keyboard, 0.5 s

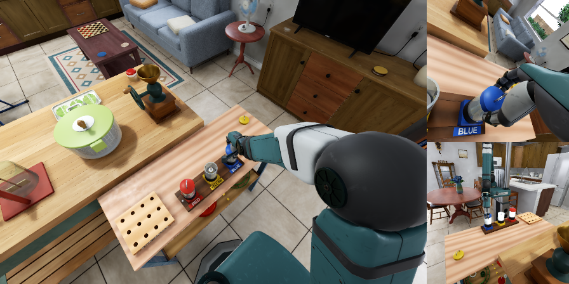R 81 669 394, -1 100 3, -19 -3 98, 49, tips 14 16 124, 23 80 126, 7 79 125. Base. Head 50 57. Camera 805, 0 84 54, 100 0 0

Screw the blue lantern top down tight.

> d3 f2 s1 i5 e34 j33 thumb -2 -16 3 index 1 7 1 middle 0 8 2
